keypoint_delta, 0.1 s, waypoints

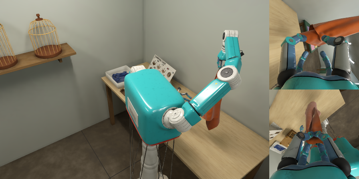R 528 658 1100, 1 100 0, -81 1 -59, 1, tips 0 -8 124, 7 0 125, 0 6 125, -7 0 125. L 397 1021 1223, 89 14 -43, 31 -88 35, 54, tips 0 34 123, 34 0 123, 0 -34 123, -34 0 123. Base. Camera 1353, -1 59 81, 100 2 0

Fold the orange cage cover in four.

R501500500498499496503499503t500523483i466500470m500465471r534500471 L501499498500494499501507505t500500500i500500500m500500500r500500500 B500500500
